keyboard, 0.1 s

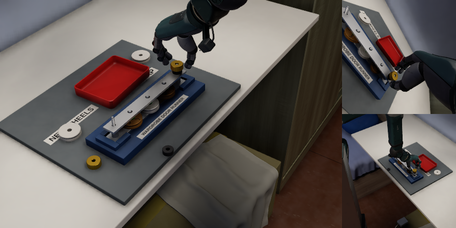R -6 543 810, 7 97 22, -89 -4 45, 34, tips 15 23 124, 23 71 126, 7 72 126. Base. Camera 639, -2 65 76, 100 3 0

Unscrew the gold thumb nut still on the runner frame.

> d1 r2 k2 e3 j1
